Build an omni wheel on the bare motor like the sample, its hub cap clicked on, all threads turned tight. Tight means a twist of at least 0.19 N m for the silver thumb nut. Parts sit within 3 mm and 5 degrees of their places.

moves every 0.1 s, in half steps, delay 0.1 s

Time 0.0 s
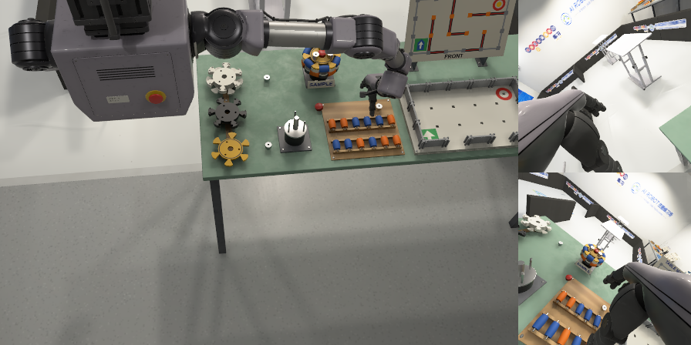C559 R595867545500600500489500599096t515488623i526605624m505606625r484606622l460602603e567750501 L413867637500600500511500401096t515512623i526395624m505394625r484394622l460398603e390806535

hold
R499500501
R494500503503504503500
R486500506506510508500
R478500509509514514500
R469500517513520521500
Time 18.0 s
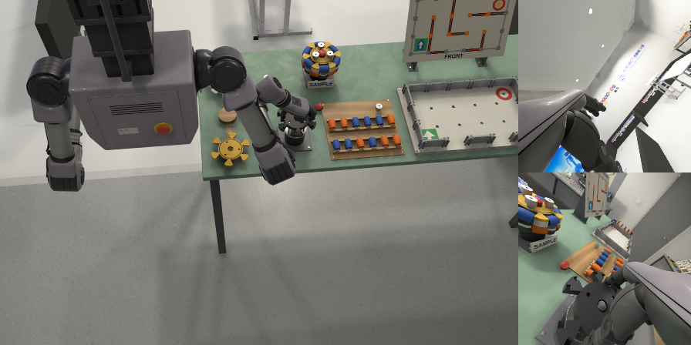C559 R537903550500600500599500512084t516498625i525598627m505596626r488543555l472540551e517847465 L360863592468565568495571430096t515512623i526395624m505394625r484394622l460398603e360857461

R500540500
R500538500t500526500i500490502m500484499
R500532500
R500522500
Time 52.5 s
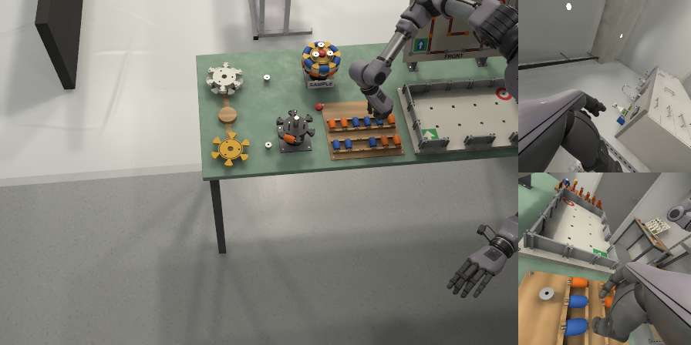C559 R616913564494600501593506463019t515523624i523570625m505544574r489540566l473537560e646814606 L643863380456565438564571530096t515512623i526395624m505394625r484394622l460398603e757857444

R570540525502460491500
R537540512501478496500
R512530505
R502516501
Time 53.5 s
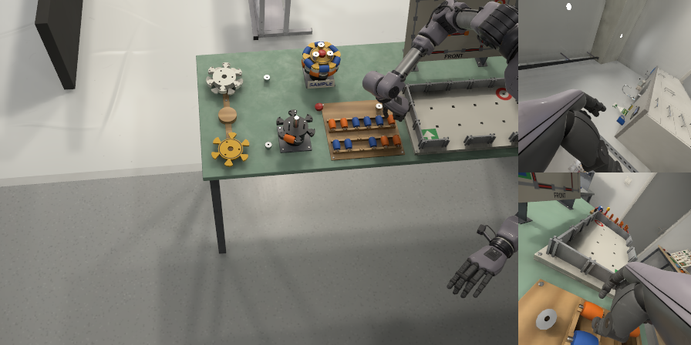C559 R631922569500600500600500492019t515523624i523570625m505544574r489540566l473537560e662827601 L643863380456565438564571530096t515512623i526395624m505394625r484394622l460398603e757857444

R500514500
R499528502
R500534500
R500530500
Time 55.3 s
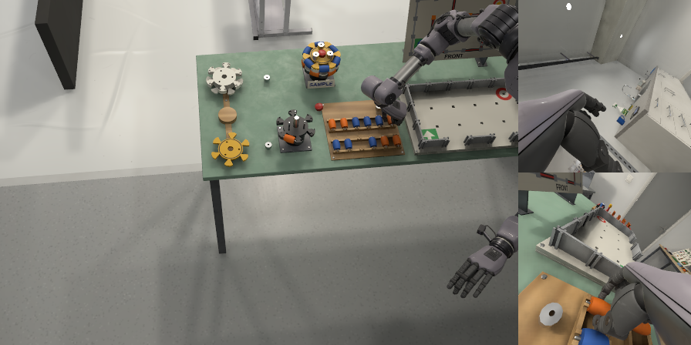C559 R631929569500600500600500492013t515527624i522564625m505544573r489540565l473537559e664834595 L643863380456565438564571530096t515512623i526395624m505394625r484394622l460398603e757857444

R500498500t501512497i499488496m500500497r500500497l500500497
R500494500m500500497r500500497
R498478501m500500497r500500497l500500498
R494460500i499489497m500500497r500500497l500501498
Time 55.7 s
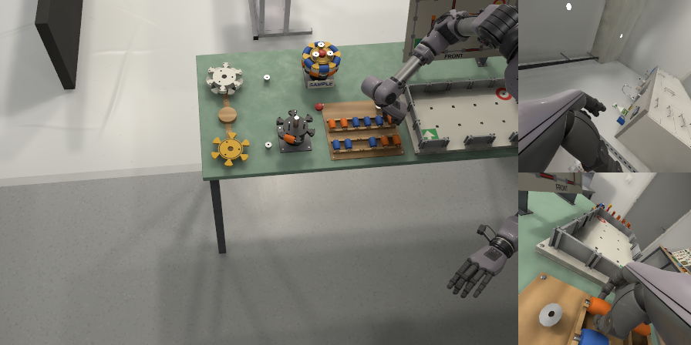C559 R631929569500600500600500492011t514528624i522564625m505544569r489540561l473537555e664834596 L643863380456565438564571530096t515512623i526395624m505394625r484394622l460398603e757857444

R474446495501500502500
R451442489500500506500t503511498m500500497r500501498l500501498
R426452482499500511500
R410464479498500513500m500500497r500501498l500501498
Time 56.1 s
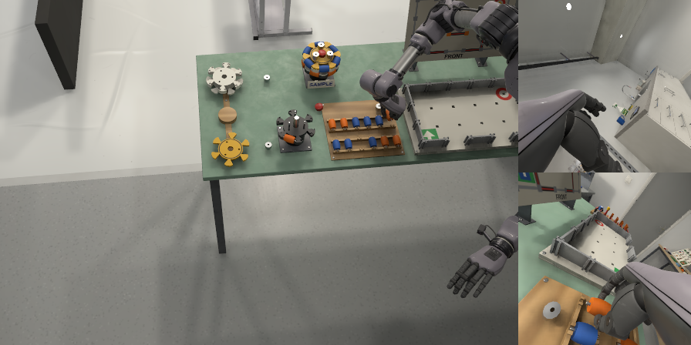C559 R626919568498600500600503492011t514528624i522564625m505544566r489540558l473538553e657825602 L643863380456565438564571530096t515512623i526395624m505394625r484394622l460398603e757857444

R403474477498498513500
R398476478498498515500
R400480478497498518500m500501499r500502499l500501499
R400480478497498520500
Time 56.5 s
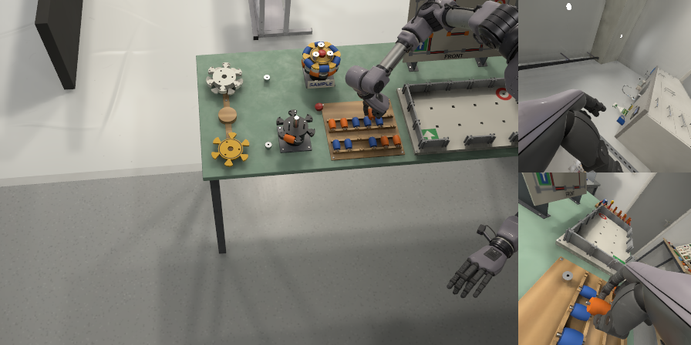C559 R606912564488599499599512493011t514528624i522564625m505544563r488541556l472539551e647824600 L643863380456565438564571530096t515512623i526395624m505394625r484394622l460398603e757857445

R400480478497500520500
R401480477499500519500
R399480478499498519500
R401482477499498517500
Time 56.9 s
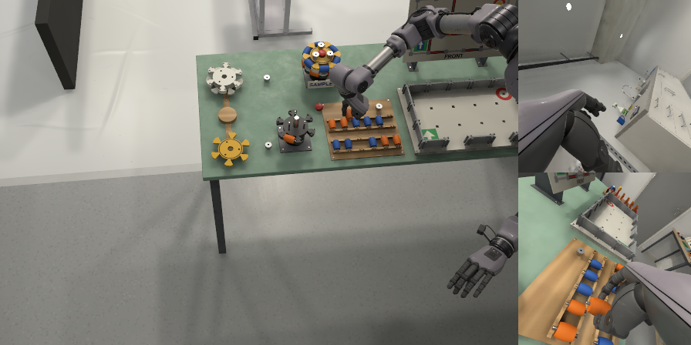C559 R584908559475597497597525493012t514528624i522564625m505545563r488543556l472540551e640829593 L643863380456565438564571530096t515512623i526395624m505394625r484394622l460398603e757857445

R401484477499498517500
R406486478498500515500
R417496481498500513500
R431508485499500511500
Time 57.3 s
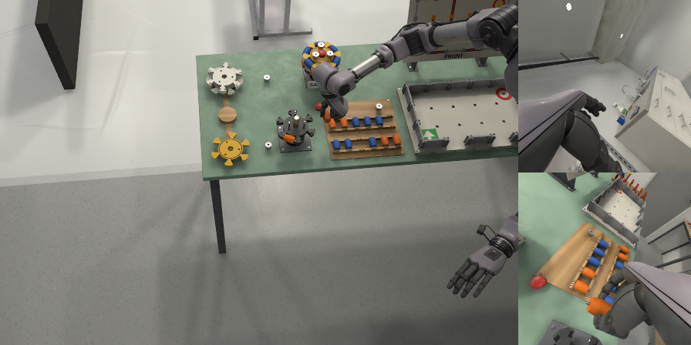C559 R564905554464593495593535494012t514528624i522564625m505545563r488543556l472540551e631835581 L643863380456565438564571530096t515512623i526395624m505394625r484394622l460398603e757857445

R460522491
R484528496
R498520499
R502508499
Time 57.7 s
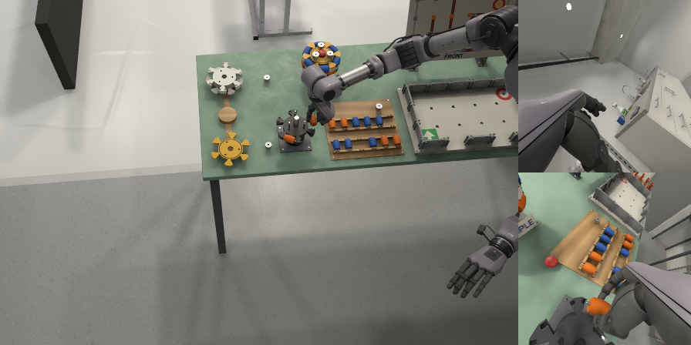C559 R554908552461592495592539493012t514528624i522564625m505545563r488543556l472540551e626839570 L643863380456565438564571530096t515512623i526395624m505394625r484394622l460398603e757857445

R500500500
R501500502501500502500
R500500500
hold
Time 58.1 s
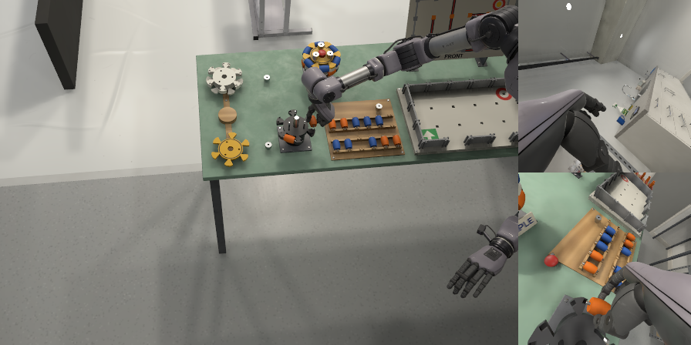C559 R554909552460591495592540494012t514528624i522564625m505545563r488543556l472540551e626839569 L643863380456565438564571530096t515512623i526395624m505394625r484394622l460398603e757857444

Rt503512497
hold
hold
R500502500
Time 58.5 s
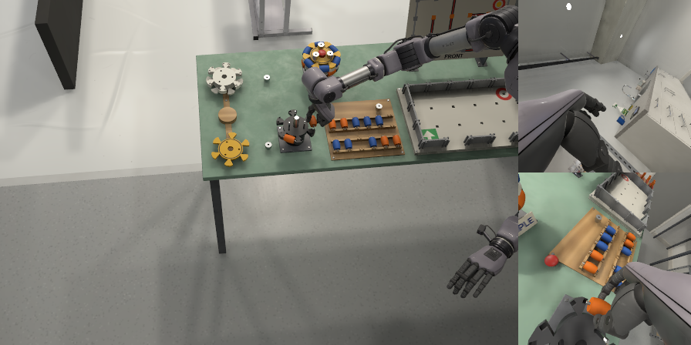C559 R554909552460591495591540494012t515528624i522564625m505545563r488543556l472540551e627839570 L643863380456565438564571530096t515512623i526395624m505394625r484394622l460398603e757857444

R501506502500502500500
R501508502500504500500
R500510500
R500510500
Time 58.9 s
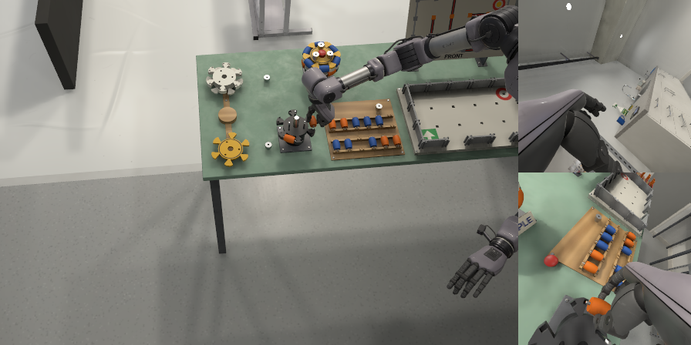C559 R554910552460591495591540492012t515528624i522564625m505545563r488543556l472540551e627840569 L643863380456565438564571530096t515512623i526395624m505394625r484394622l460398603e757857444

R499510498
R500510500
R500510500
R500500500
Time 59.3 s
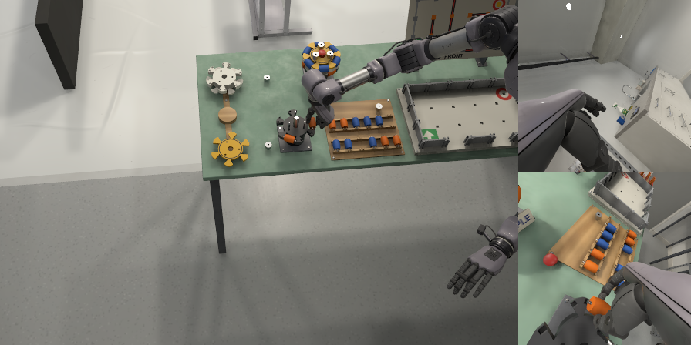C559 R554912552460591496591540492012t514528624i522564625m505545563r488543556l472540551e626840568 L643863380456565438564571530096t515512623i526395624m505394625r484394622l460398603e757857444

hold
hold
hold
hold
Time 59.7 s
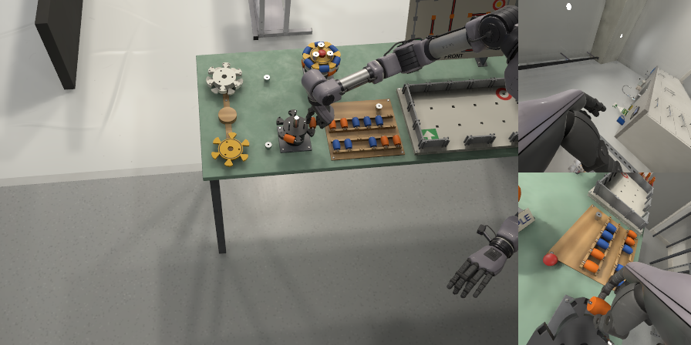C559 R554912552460591496591540492012t514528624i522564625m505545563r488543556l472540551e626840568 L643863380456565438564571530096t515512623i526395624m505394625r484394622l460398603e757857444

hold
R501498502
R501496504491496498500
R502496506480492497500
R500496506474490497500
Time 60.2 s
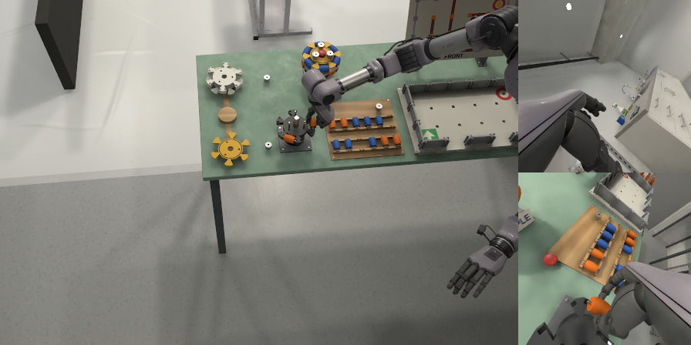C559 R554911552460591493592540492012t515528624i522564625m505545563r488543556l472540551e626840569 L643863380456565438564571530096t515512623i526395624m505394625r484394622l460398603e757857444

R500498506476490497500
R499504504485494498500
R501508502493498498500
R500510500
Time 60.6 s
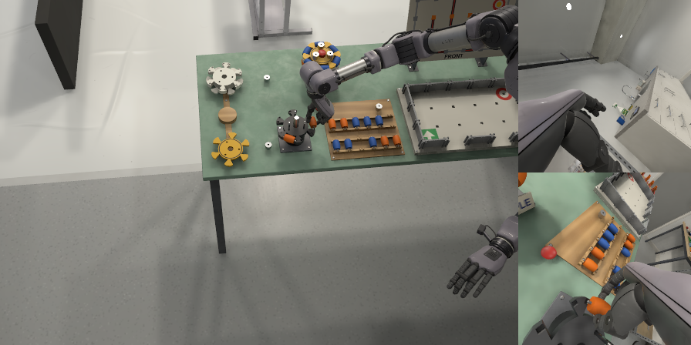C559 R554911553462590477593537492012t515528624i522564625m505545563r488543556l472540551e625836573 L643863380456565438564571530096t515512623i526395624m505394625r484394622l460398603e757857444

R499510498
R500510500
R500510500
hold
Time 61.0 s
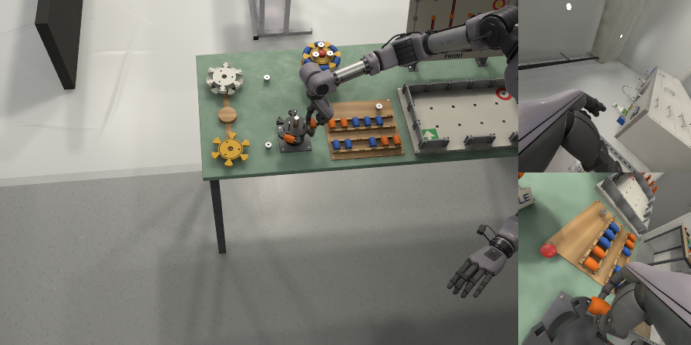C559 R554913553463590476593536492012t515528624i522564625m505545563r488543556l472540551e624837572 L643863380456565438564571530096t515512623i526395624m505394625r484394622l460398603e757857444

R502500499
hold
hold
R500500500
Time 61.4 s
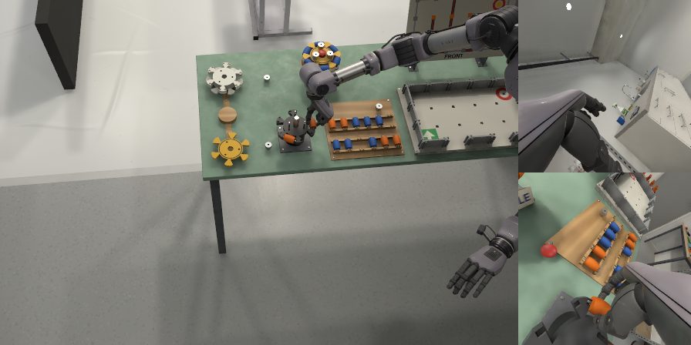C559 R554913553463590477593536492012t515528624i522564625m505545563r488543556l472540551e625837572 L643863380456565438564571530096t515512623i526395624m505394625r484394622l460398603e757857444

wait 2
Rt502507498i500493498
Rt500501500i500499500
Rt500499500i500501500
hold
Rt500499500i500501500
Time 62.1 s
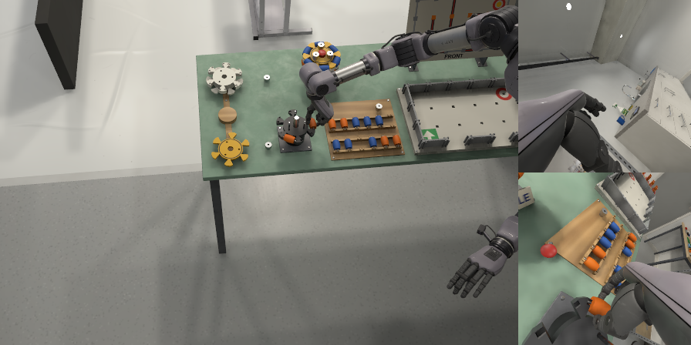C559 R554913553463590477593536492014t515526624i522565626m505545563r488543556l472540551e624837571 L643863380456565438564571530096t515512623i526395624m505394625r484394622l460398603e757857444

Ri500501500
Rt500497500i500503500
hold
Rm500499502r500499502l500499502
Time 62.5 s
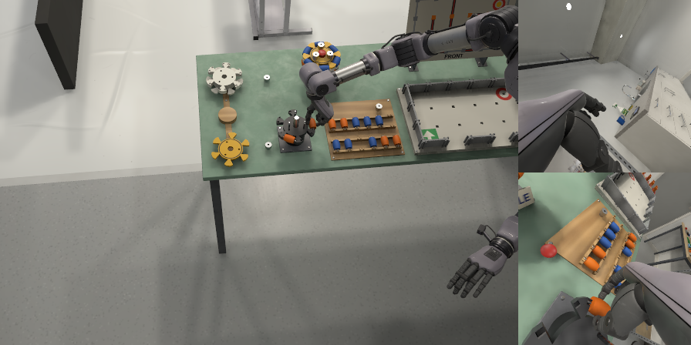C559 R554913553463590477593536492016t515525624i522567626m505545563r488543556l472540551e624837571 L643863380456565438564571530096t515512623i526395624m505394625r484394622l460398603e757857444

Ri500502500m500499506r500499505l500499504
R500490500m500500507r500499505l501498506
R502468499m500500506r500499505l500498505
R510450499500508500500m500500506r500499505l500499504
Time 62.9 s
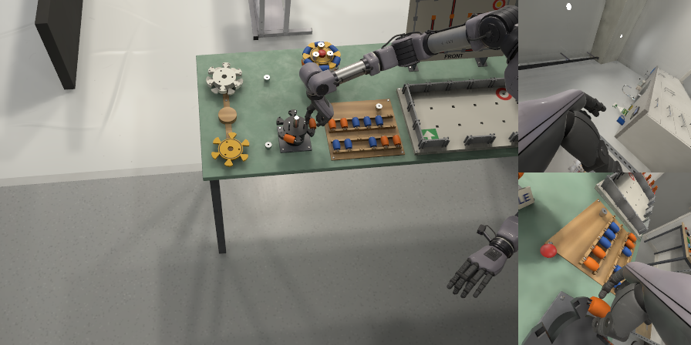C559 R554913553463590477593536492019t514523624i522570626m505544568r488542560l473539554e624836572 L643863380456565438564571530096t515512623i526395624m505394625r484394622l460398603e757857444

R527450498501530498500r500499505l500500503
R544466493502550493500m500500503
R555484490501562489500
R557498489501566489500
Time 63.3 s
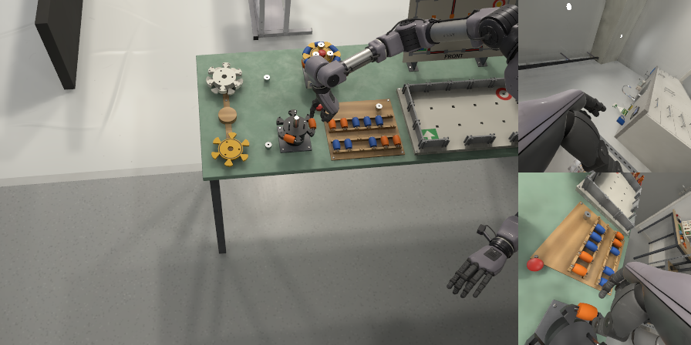C559 R559904552461591485590535475019t514523624i523570626m505544573r489540565l473538559e629830585 L643863380456565438564571530096t515512623i526395624m505394625r484394622l460398603e757857444

R553506490499566490500
R549512490497566490500
R546512493497566490500
R546514493495566491500
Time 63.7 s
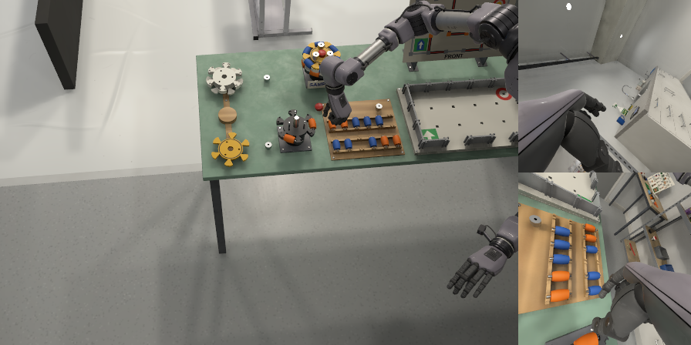C559 R570904551465593504571530436019t514523624i523570626m505544574r489540566l473538559e635823595 L643863380456565438564571530096t515512623i526395624m505394625r484394622l460398603e757857444

R544512493495566491500
R544512493493566492500
R544514493493568492500
R543514496492568494500
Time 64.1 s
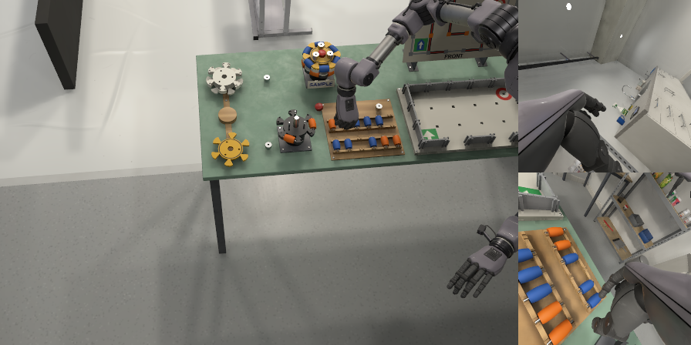C559 R580907550476596516535524409019t514523624i523570626m505544574r489540566l473538559e640817602 L643863380456565438564571530096t515512623i526395624m505394625r484394622l460398603e757857444

R543512496492566494500
R543512496492566494500
R543514496491566497500
R543514496491568497500
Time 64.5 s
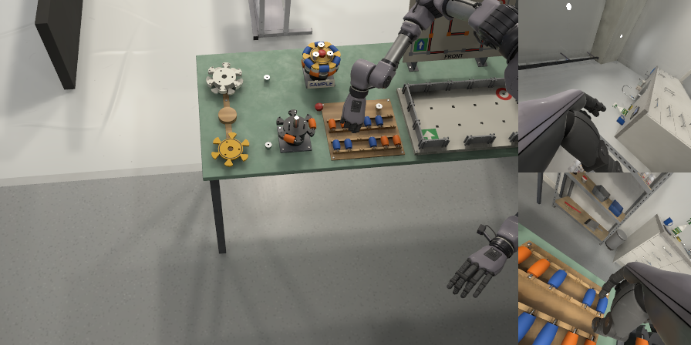C559 R589910549489597520489518402019t514523624i523570626m505544574r489540566l473538559e648815607 L643863380456565438564571530096t515512623i526395624m505394625r484394622l460398603e757857444

R543514496491566498500
R543512496490566501500
R545514497490566501500
R548514498490568501500
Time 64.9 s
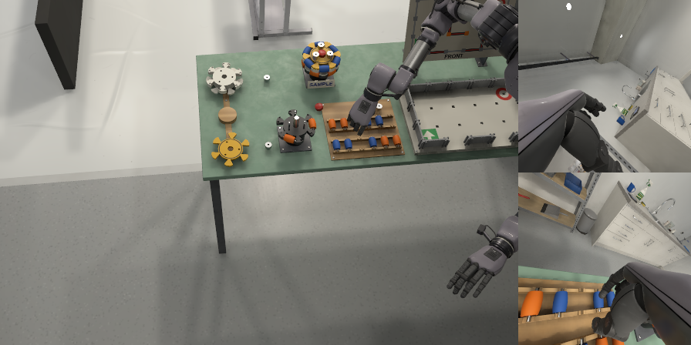C559 R598912548499599515445512417019t514523624i523570626m505544574r489540566l473538559e664821606 L643863380456565438564571530096t515512623i526395624m505394625r484394622l460398603e757857444

R547514497492566502500
R549516496491566505500
R551516495491568505500
R553518497493566506500
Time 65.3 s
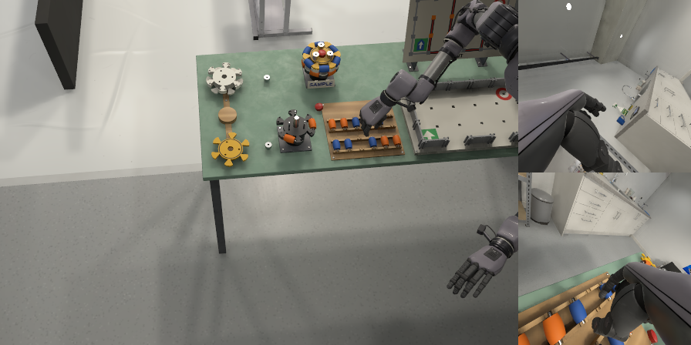C559 R608915547504600508413507451019t514523624i523570626m505544574r489540566l473538559e685828599 L643863380456565438564571530096t515512623i526395624m505394625r484394622l460398603e757857444

R553520497493566506500
R551524495493560506500
R538526495495544506500
R524522497499528504500
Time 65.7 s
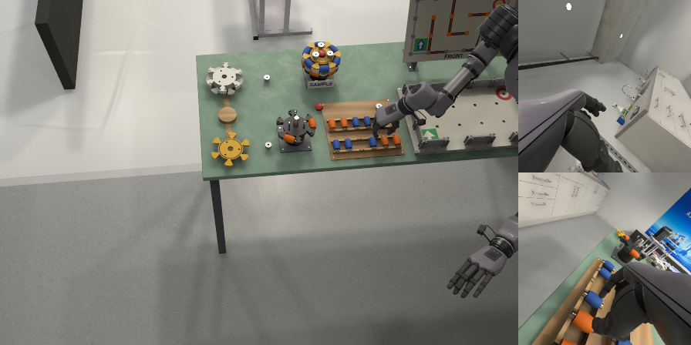C559 R619919546502600501400502496019t514523624i523570626m505544574r489540566l473538559e705834585 L643863380456565438564571530096t515512623i526395624m505394625r484394622l460398603e757857444

R510512499
R502504501500504500500
hold
hold
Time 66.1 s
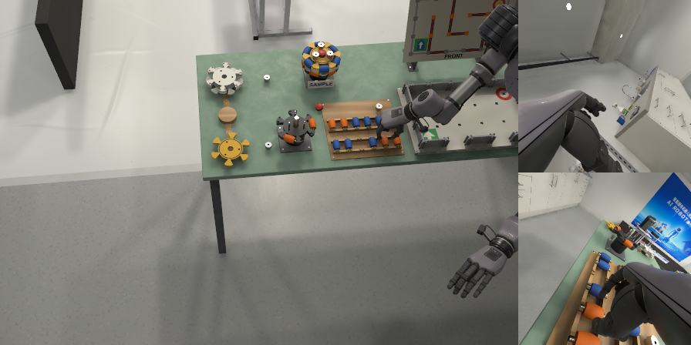C559 R622922546500600500400500509019t514523624i523570626m505544574r489540566l473538559e709836579 L643863380456565438564571530096t515512623i526395624m505394625r484394622l460398603e757857445

hold
hold
R500500500
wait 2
R500514500
R501530502
R500536500
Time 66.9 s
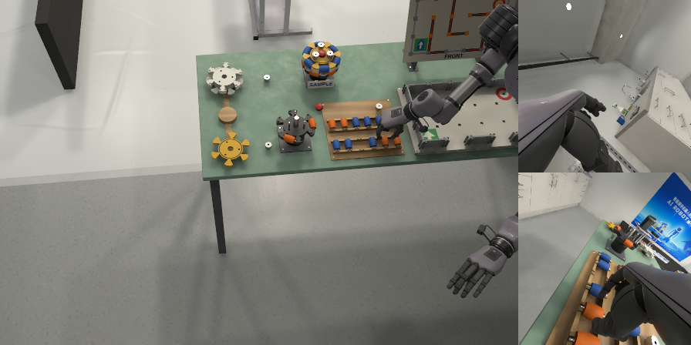C559 R622923546500600500400500508019t514523624i523570626m505544574r489540566l473538559e709836579 L643863380456565438564571530096t515512623i526395624m505394625r484394622l460398603e757857444

R500528500
R500516500
hold
R500502500
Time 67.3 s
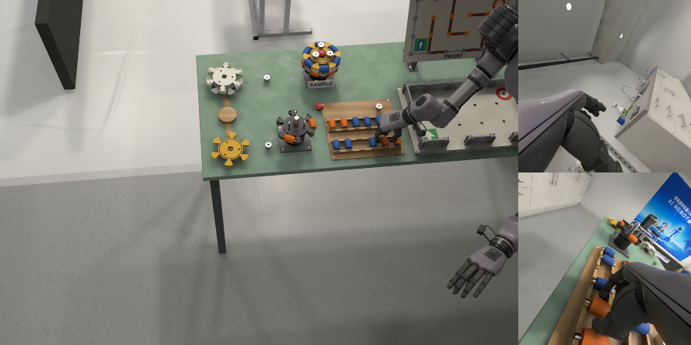C559 R622929546500600500400500508019t514523624i523570626m505544574r489540566l473538559e707838577 L643863380456565438564571530096t515512623i526395624m505394625r484394622l460398603e757857444

Rt501501500i500498500
Rt501505500i500495500
hold
Rt500504500i500495500
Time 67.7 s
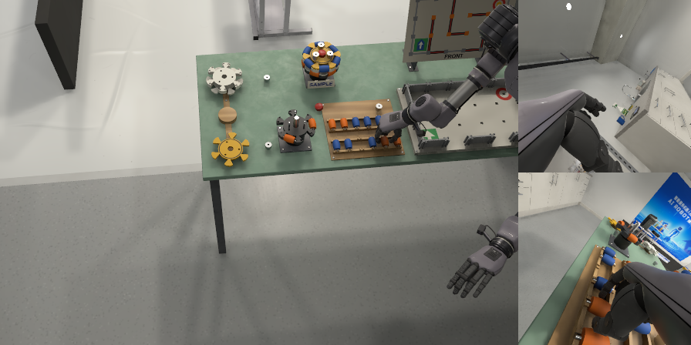C559 R622929546500600500400500508017t515524624i522568626m505544574r489540566l473538559e707838577 L643863380456565438564571530096t515512623i526395624m505394625r484394622l460398603e757857444

Rt500501500i500498500
Rt500505499i499494498m500500499r500500499l500500499
Rt501510497i499489496m500500497r500500497l500500497
Rt501512497i499488496
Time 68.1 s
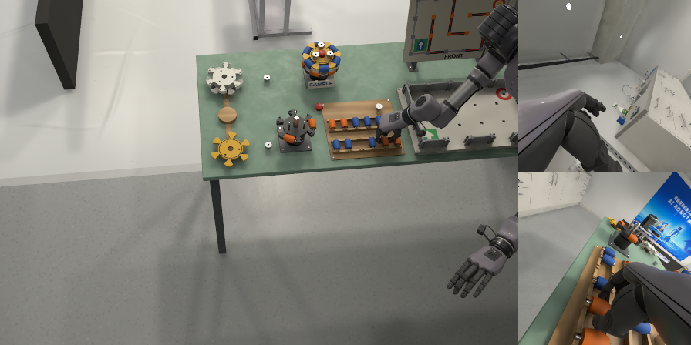C559 R622929546500600500400500508013t515527624i522565626m505544574r489540566l473538559e707838577 L643863380456565438564571530096t515512623i526395624m505394625r484394622l460398603e757857444

Rt501513497i499488497m500500497r500500497
R500498500m500500497r500500497l500500498
R500492500i499488496m500500497l500500498
R498476501t502511497i499487496m500500497r500500497l500500498
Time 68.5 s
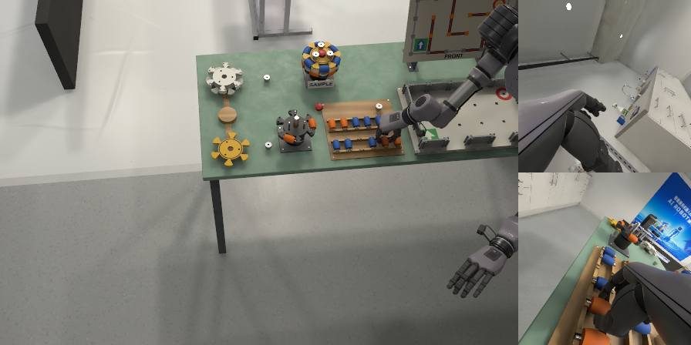C559 R622929546500600500400500508011t514529624i522565626m505544570r489541562l473538556e707838577 L643863380456565438564571530096t515512623i526395624m505394625r484394622l460398603e757857444

R494458502m500500497r500501497l500501498
R479450506499510498500
R464452511501524496500t503512497m500500497r500501497l500501498
R449460511500532494500
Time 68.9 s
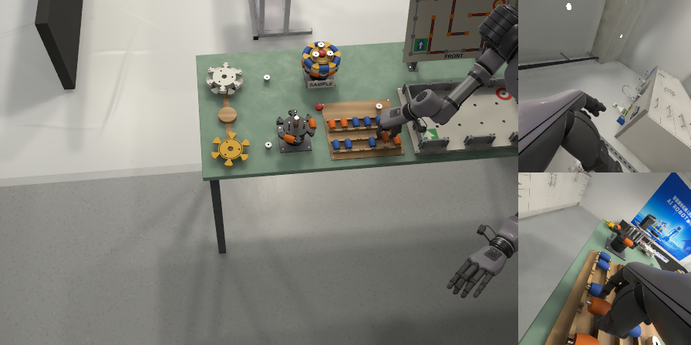C559 R621922547501600500401501511011t514528624i522564625m505544566r488541558l473538553e707836580 L643863380456565438564571530096t515512623i526395624m505394625r484394622l460398603e757857444

R445470510500536494500
R445480512500538492500m500501498r500501499l500501499
R446484514500540492500
R446486514500540492500
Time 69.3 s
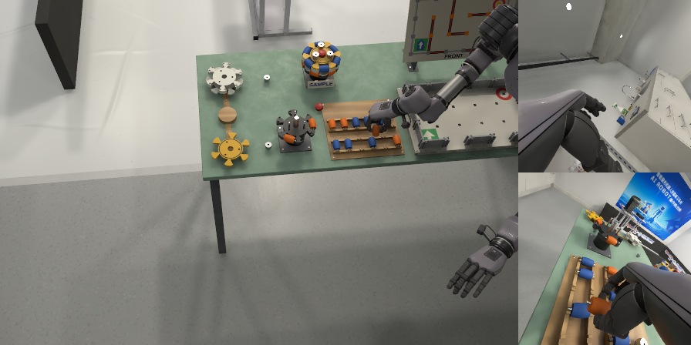C559 R610916549505600498406506535011t514528624i522564625m505544564r488542556l473539552e697840582 L643863380456565438564571530096t515512623i526395624m505394625r484394622l460398603e757857444

R450490513500538492500
R450490513498538492500
R450490513498540492500
R452490514498540494500
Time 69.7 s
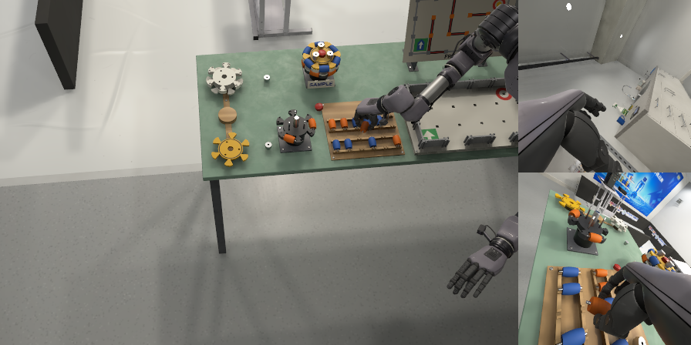C559 R600913551510599494420511559012t514528624i522564625m505545563r488543556l472540551e683844582 L643863380456565438564571530096t515512623i526395624m505394625r484394622l460398603e757857444

R453490512498538494500
R453490512496538493500
R454490514496538493500
R454490514494538495500
